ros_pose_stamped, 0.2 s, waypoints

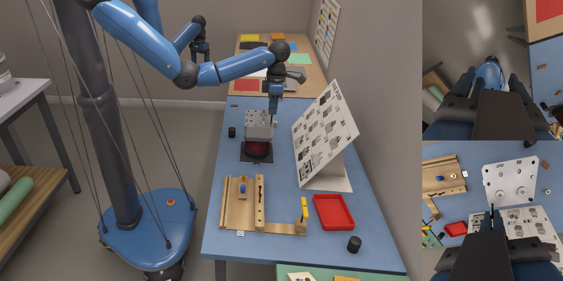R 615 -66 1067, 0 0 -100, -4 100 0, 8. L 239 516 1003, 0 0 -100, 88 -47 0, 77. Base. Camera 539 -1079 1650, -13 80 -59, 99 14 -3
right_pose: {position: {x: 0.6149, y: -0.0664, z: 1.0671}, orientation: {x: 0.022, y: -1.000, z: -0.001, w: 0.001}}
right_gripper: {position: 0.0083}
left_pose: {position: {x: 0.2387, y: 0.5158, z: 1.0027}, orientation: {x: -0.857, y: -0.515, z: 0.001, w: 0.001}}
left_gripper: {position: 0.0773}
base: {forward: 0.0000, left: 0.0000, turn_left: 0.000}

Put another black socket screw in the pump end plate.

right_pose: {position: {x: 0.6151, y: -0.0664, z: 1.0628}, orientation: {x: 0.022, y: -1.000, z: -0.005, w: 0.001}}
right_gripper: {position: 0.0003}
left_pose: {position: {x: 0.2388, y: 0.5160, z: 1.0028}, orientation: {x: -0.857, y: -0.515, z: 0.001, w: 0.001}}
base: {forward: 0.0001, left: 0.0001, turn_left: 0.000}
